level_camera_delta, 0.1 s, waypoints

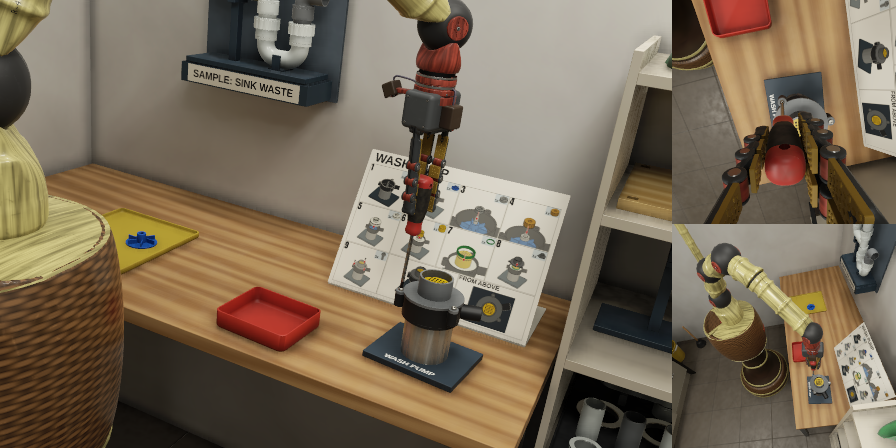R 173 373 1126, 0 100 0, 62 0 79, 30. Base. Camera 666, 4 36 93, 99 -11 0

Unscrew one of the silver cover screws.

R497504502500440500491 B500499500
